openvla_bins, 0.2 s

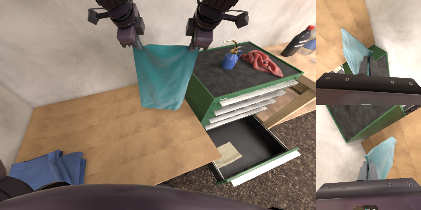R 129 -217 455, -3 11 99, -8 99 -11, 4. L -74 -229 467, 15 12 98, 8 -99 11, 4. Base. Head 6 52. Camera 1452, 0 -62 -79

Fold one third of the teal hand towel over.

128 128 128 128 128 128 5 128 128 128 128 128 128 0 128 128 128 128 128
